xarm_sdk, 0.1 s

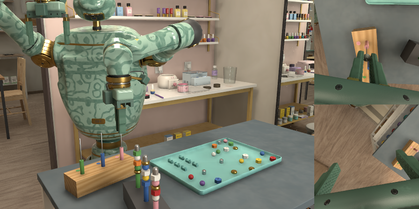R 403 -75 389, 0 0 -100, 0 100 0, 110. L 565 190 146, -1 0 -100, 88 48 -1, 13. Base. Camera 1378 374 410, -97 -9 -23, -9 100 -1
right.set_servo_cartesian([402.9, -74.5, 389.4, -179.9, -0.1, -180.0])
right.set_gripper_position(850)
left.set_servo_cartesian([565.0, 189.9, 145.6, -179.4, -0.2, 118.5])
left.set_gripper_position(100)
base.move(0.0, 0.0, 0.0)

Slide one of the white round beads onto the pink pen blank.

right.set_servo_cartesian([403.1, -74.4, 389.3, -179.8, -0.2, -180.0])
left.set_servo_cartesian([565.5, 189.9, 117.3, -179.5, -0.1, 118.4])
left.set_gripper_position(3)
base.move(-0.2, 0.0, 0.0)
